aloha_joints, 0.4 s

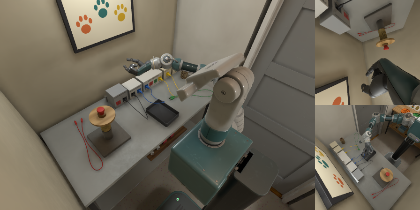R joints 70 61 -66 95 -46 26 -10, 679 -159 399, 86 42 29, -13 73 -67, 14, tips 15 27 124, 15 67 125, 6 44 74, -10 40 66, -22 39 59. Torso joints 767. Base. Camera -37 326 961, 48 -49 -73, -70 -71 2
[1.216, 1.064, -1.159, 1.650, -0.805, 0.462, -0.174, 0.14, 0.015, 0.027, 0.124, 0.015, 0.067, 0.125, 0.006, 0.044, 0.074, -0.010, 0.040, 0.066, -0.022, 0.039, 0.059, 0.767, 0.000, 0.000, 0.000]

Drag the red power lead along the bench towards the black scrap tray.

[1.226, 0.839, -1.185, 1.776, -0.416, -0.005, 0.272, 0.14, 0.015, 0.027, 0.124, 0.015, 0.068, 0.125, 0.006, 0.044, 0.074, -0.010, 0.040, 0.066, -0.021, 0.039, 0.059, 0.767, 0.000, 0.000, 0.000]
